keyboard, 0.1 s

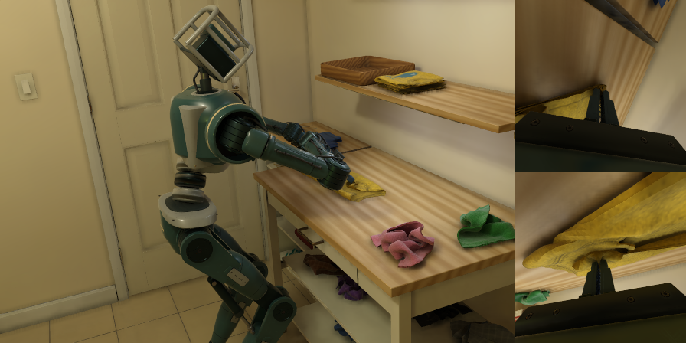R 272 707 1821, 67 74 1, -4 1 100, 3. L 221 718 2077, 66 71 25, 67 -71 23, 4. Base. Camera 1524, -3 33 94, 100 9 0

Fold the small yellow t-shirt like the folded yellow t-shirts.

R> x3 L> r1 j1 z15
